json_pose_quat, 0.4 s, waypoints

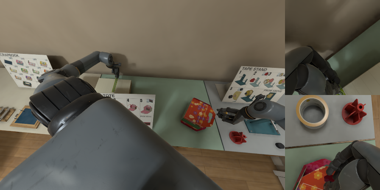R 589 -208 148, 11 72 -69, -10 -68 -72, 12, tips 17 33 123, 25 61 125, 6 61 125, -13 40 67. L 393 589 78, -31 -22 -93, -76 -54 38, 0, tips 17 -38 123, 24 -51 125, 6 -52 124, -13 -42 57. Base. Head 40 60. Camera 101 42 741, 38 32 -87, 64 -77 0
{"right": {"position": [0.589, -0.208, 0.148], "rotation": [0.392, -0.917, 0.067, -0.030], "gripper": 0.012, "thumb": [0.017, 0.033, 0.123], "index": [0.025, 0.061, 0.125], "middle": [0.006, 0.061, 0.125], "ring": [-0.013, 0.040, 0.067]}, "left": {"position": [0.393, 0.589, 0.078], "rotation": [0.170, 0.872, -0.450, -0.089], "gripper": 0.000, "thumb": [0.017, -0.038, 0.123], "index": [0.024, -0.051, 0.125], "middle": [0.006, -0.052, 0.124], "ring": [-0.013, -0.042, 0.057]}, "base": [0.000, 0.000, 0.000], "head": [0.698, 1.048]}

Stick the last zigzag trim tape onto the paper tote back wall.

{"right": {"thumb": [0.017, 0.031, 0.123], "index": [0.025, 0.062, 0.125]}, "left": {"position": [0.380, 0.583, 0.093], "rotation": [0.173, 0.871, -0.450, -0.091], "thumb": [0.018, -0.045, 0.121], "index": [0.024, -0.048, 0.123], "middle": [0.006, -0.049, 0.123], "ring": [-0.013, -0.043, 0.057]}, "head": [0.697, 1.048]}
